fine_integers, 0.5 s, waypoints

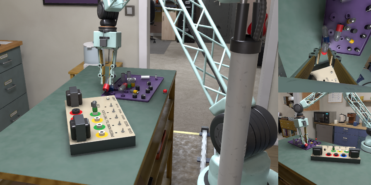R 818 -252 86, -7 15 -99, -93 -38 0, 29. Base. Camera -225 803 595, 58 -73 -37, -79 -62 -1
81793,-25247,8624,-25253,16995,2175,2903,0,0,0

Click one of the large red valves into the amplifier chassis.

80434,-21305,18410,-25151,20337,56,55,-17,34,-7
